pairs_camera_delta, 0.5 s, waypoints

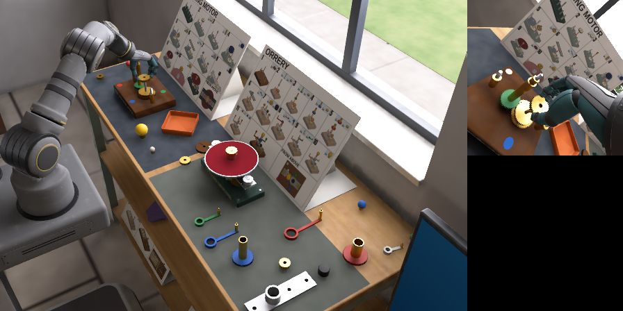R -294 -261 1709, 0 75 66, 84 -36 40, 32, tips 13 17 105, 20 61 106, 6 62 105. Base. Camera 1043, 0 -75 -66

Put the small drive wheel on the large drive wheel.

position x=+0 y=+9 z=+7 grip=-14 thumb thumb_x=+0 thumb_y=+14 thumb_z=-3 index index_x=-1 index_y=-8 index_z=-1 middle middle_x=+0 middle_y=-7 middle_z=-2 | base forward=+0 left=+0 turn_left=+0.0
